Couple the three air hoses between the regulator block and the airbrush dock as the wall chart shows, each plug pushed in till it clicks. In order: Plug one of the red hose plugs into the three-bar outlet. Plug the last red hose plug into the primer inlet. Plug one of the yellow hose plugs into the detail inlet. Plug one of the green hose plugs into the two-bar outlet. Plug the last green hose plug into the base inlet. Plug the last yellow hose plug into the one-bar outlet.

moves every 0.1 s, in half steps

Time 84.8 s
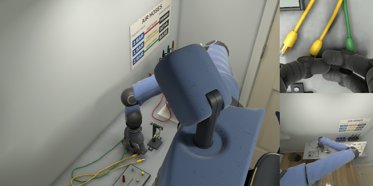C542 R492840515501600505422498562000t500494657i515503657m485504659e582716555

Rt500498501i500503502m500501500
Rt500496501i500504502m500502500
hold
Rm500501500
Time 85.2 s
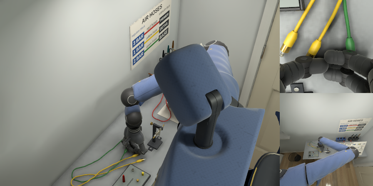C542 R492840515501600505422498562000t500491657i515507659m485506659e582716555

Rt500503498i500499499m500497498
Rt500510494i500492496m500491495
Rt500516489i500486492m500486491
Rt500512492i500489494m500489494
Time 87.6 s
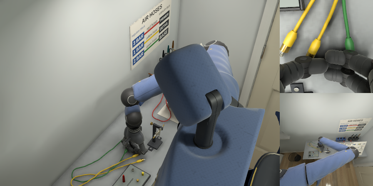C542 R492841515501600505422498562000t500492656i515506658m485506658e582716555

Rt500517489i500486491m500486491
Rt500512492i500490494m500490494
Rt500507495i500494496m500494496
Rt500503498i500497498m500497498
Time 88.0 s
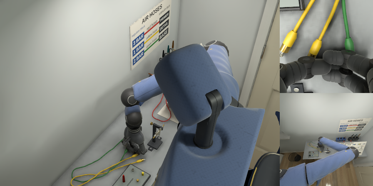C542 R492841515501600505422498562000t500495654i515504657m485504657e582716555

Rt500499500i500499500m500499500
Rt500496502i500502502m500502502
Rt500495503i500504502m500504502
Rt500496502
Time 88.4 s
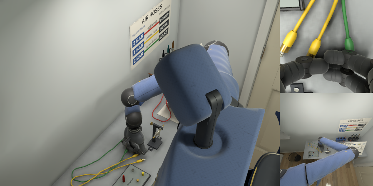C542 R492841515501600505422498562000t500492656i515507659m485506659e582716555

hold
Rt500506497i500495497m500495497
Rt500513492i500488493m500488493
Rt500516489i500485491m500485491
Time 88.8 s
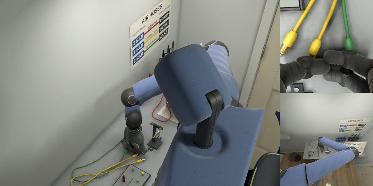C542 R492841515501600505422498562000t500495655i515504657m485504657e582716555

Rt500512492i500489494m500489494
Rt500507496i500494497m500494497
Rt500503498i500497498m500497498
Rt500499500i500501500m500501500
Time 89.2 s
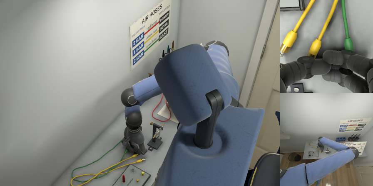C542 R492841515501600505422498562000t500495655i515504658m485504658e582716555

Rt500496502i500503501m500503501
Rt500495503i500504502m500504502
hold
hold
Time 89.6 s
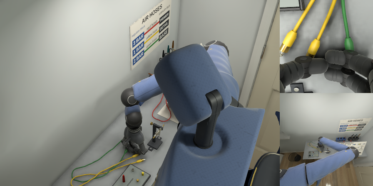C542 R492840515501600505422498562000t500491657i515508659m485508659e582716555

Rt500504498i500496498m500496498
Rt500512493i500490494m500490494
Rt500517489i500485491m500485491
Rt500513491i500489493m500489493
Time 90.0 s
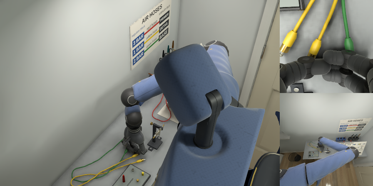C542 R492841515501600505422498562000t500496654i515504657m485504657e582716555

Rt500508495i500493496m500493496
Rt500503498i500496498m500496498
Rt500500499i500499500m500499500
Rt500497501i500502501m500502501
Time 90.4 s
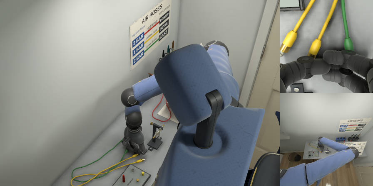C542 R492841515501600505422498562000t500494655i515504658m485504658e582716555

Rt500495502i500504502m500504502
Rt500496502
hold
Rt500504498i500497498m500497498
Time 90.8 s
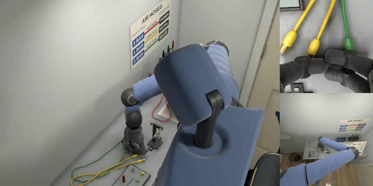C542 R492840515501600505422498562000t500490656i515508659m485508659e582716555

Rt500512493i500490494m500490494
R501490497500502500500t500517489i500486491m500486491
R501478496497506499500t500514491i500488493
R503478490493512498500t500507495i500494496m500494496
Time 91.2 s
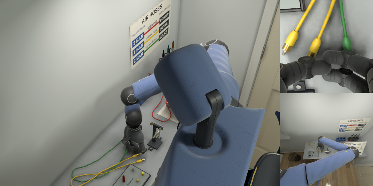C542 R492838515502600503424499565000t500496654i515504657m485504657e582715555

R503486486490520495500t500493501i500506501m500506501
R504492482487528494500t500482504i500517503m500517503
R504494482486532492500t500481504i500518503m500518503
R504496482486532490500
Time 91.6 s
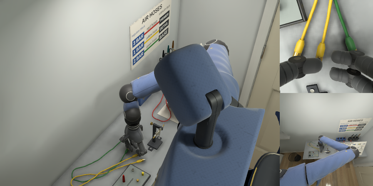C542 R493837512506600494439509578017t500480657i515519660m485519660e582715555

R504496482488530490500t500494502i500506501m500506501
R505496483490524491500t500499501i500501500m500501500
R504496488493518494500
R502496493497510497500t500501500i500499500m500499500
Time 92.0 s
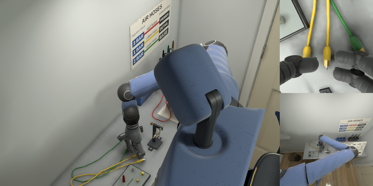C542 R494837509510599486453517587022t500477659i515522660m485522660e581716555

Rt500501500
Rt500501500
Rt500501500i500499500m500499500
Rt500502500i500498500m500498500
R504504499500498500500t500501499m500498499
R508514497501494502500t500501500i500499500m500499500
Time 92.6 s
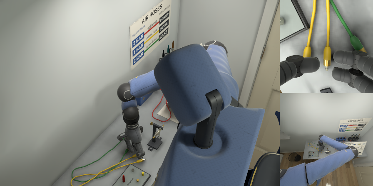C542 R494837509510598486453517586019t500479658i515520660m485520660e580717555

R508520497
R503516497
R495508493
R488502490
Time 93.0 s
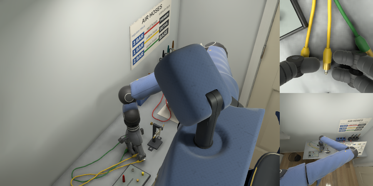C542 R495841508510599486451517585018t500479658i515519660m485520660e580718555

R485498488
R485498488
R491498493
R498498494502498499500
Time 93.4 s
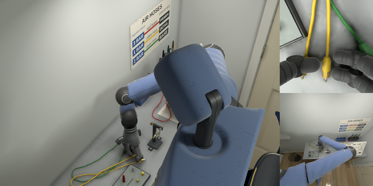C542 R492841507509599486451517585018t500479658i515519660m485520660e578721554

hold
R501496497500500500500t500502500i500498500m500498500
Rt500504500i500495500m500495500
Rt500504500
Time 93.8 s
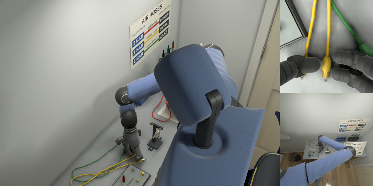C542 R492841507510599486451517585015t500480659i515518660m485518660e578721554

Rt500504500i500495500m500495500
Rt500504500i500495500m500495500
Ri500495500m500495500
Rt500504500i500495500m500495500
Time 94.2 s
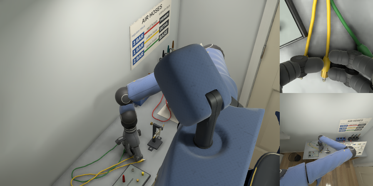C542 R492841507510599486450517585006t500484659i515512660m485513660e578721554

Rt500499500i500495500m500500499
Rt500505496i500496497m500495497
Rt500512492i500491494m500490494
Rt500519487i500487490m500485491
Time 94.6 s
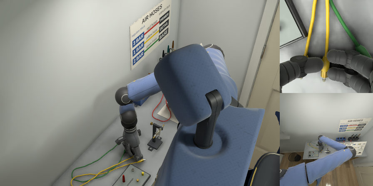C542 R492841507510599486450517585005t500484659i515510660m485513660e578721554

Rt500519487i500486490m500484491
Rt500520487i500485490m500483491
hold
hold
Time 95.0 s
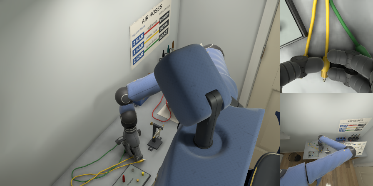C542 R492841507510599486451517585004t500485659i515510661m485513660e578721554

R499480498503498501500
R499460503504496505500
R495442517513486512500
R491434533524474519500
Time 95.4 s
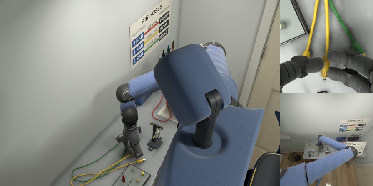C542 R491835509506599491446511584004t500485659i515510661m485513661e580717555

R484438549532462522500
R480450561535454521500
R477466570533448514500
R473478576527444505500
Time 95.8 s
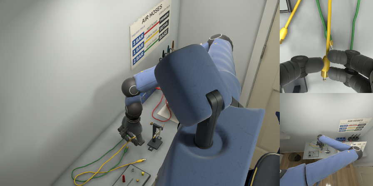C542 R487824522492599514422485561004t500485659i515510661m485513661e586708556

R472488581520444497500
R473494576514448491500
R479498559507460489500
R485498540503472490500
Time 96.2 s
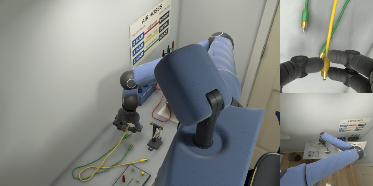C542 R481823538491598520405485528004t500485659i515510661m485513661e586706557

R494496517
hold
hold
hold
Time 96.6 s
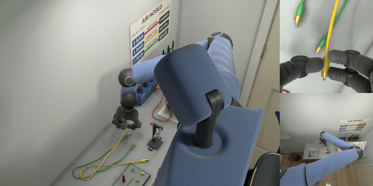C542 R480823541492598519403487522004t500485659i515510661m485513661e585707557

hold
hold
hold
hold
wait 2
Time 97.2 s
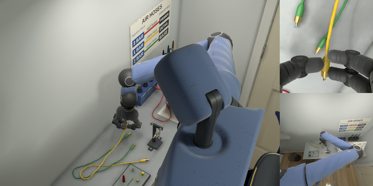C542 R480823541492598520403487522004t500485659i515510661m485513661e585707557

B500496500
B499489500
R502498499500498500500 B497480500
B496472500
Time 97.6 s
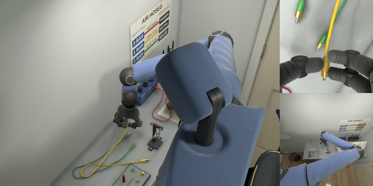C542 R482823544492598520403488522004t500485659i515510661m485513661e587707561

B495466500
B495464500
B495464501
B496467500
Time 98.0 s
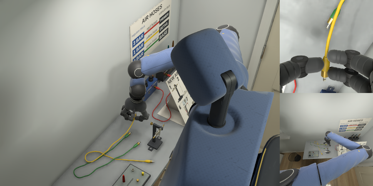C542 R491823557491598519403487521004t500485659i515510661m485513661e595706573

B496472500
B497480500
B499489500
hold
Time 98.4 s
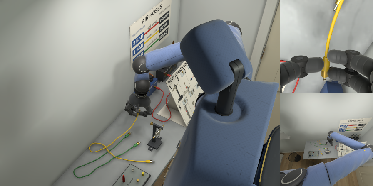C542 R495823564491598519403487521004t500485659i515510661m485513661e599707581

hold
hold
hold
hold
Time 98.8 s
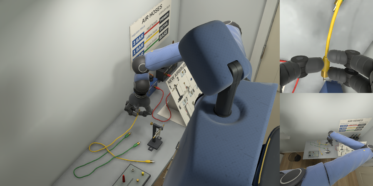C542 R495823564492598520403487521004t500485659i515510661m485513661e599707581

R502498499
Ri500484489m500483491
hold
hold
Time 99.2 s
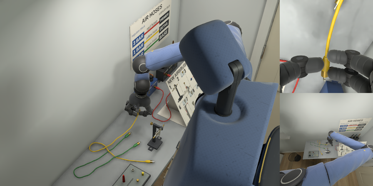C542 R495823564492598520403487521004t500485659i515510661m485513661e599707581

hold
R513496519504494501500
R527494543511486500500
R540492568515478499500
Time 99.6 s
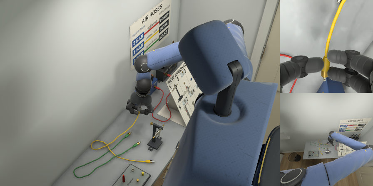C542 R497823569491597522402487516004t500485659i515510661m485513661e603704581

R546490583516472498500
R552490594514468493500
R552488594512468487500
R550488597511470483500
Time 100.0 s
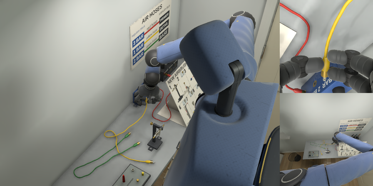C542 R508822588491595530400492494004t500485659i515510661m485513661e612693580

R552490594509470484500
R555494593507470485500
R555496593508468486500
R555496593508468486500
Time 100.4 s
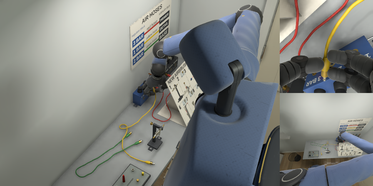C542 R519821608495594533404505472004t500485659i515510661m485513661e618685579

R557498592508470486500
R559502591507470485500
R560502589505470485500t500520486i500484490m500482490
R562500588503470484500
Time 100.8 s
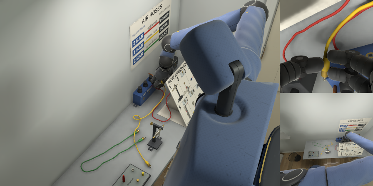C542 R531822628498594535414516451004t500485659i515510661m485513661e622679578

R566500587501468485500
R570500587495468487500
R571498585488468490500
R575506581477468489500
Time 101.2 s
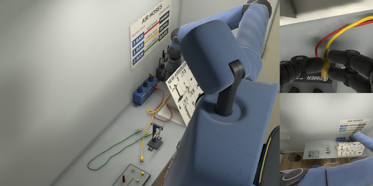C542 R546823646499595530430521432004t500485659i515510661m485513661e624675577

R573514578469470490500
R558526564466474495500
R543532553468480499500
R520532537477486500500
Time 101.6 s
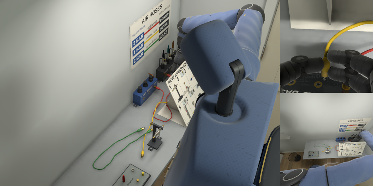C542 R559829660498600506445504417004t500485659i515510661m485513661e618687579

R494522524489494500500e436572513
R483510511
R490500502501500497500
hold
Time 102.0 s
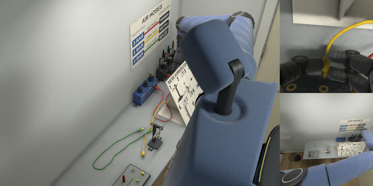C542 R557833664498600501447500415004t500485659i515510661m485513661e611694580

hold
R502496499
hold
hold
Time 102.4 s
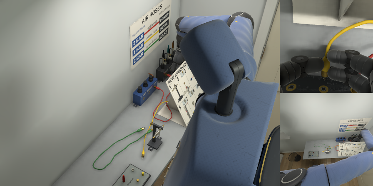C542 R557833664499600501447500415004t500485659i515510661m485513661e610695580

hold
hold
hold
hold
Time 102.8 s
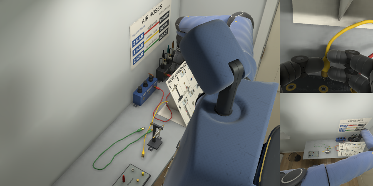C542 R557833664499600501447500415004t500485659i515510661m485513661e610695580

hold
hold
hold
hold
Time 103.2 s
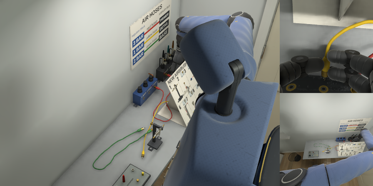C542 R557833664499600501447500415004t500485659i515510661m485513661e610695580

hold
hold
R501496497501500502500
R499496498
R496494501501500504500
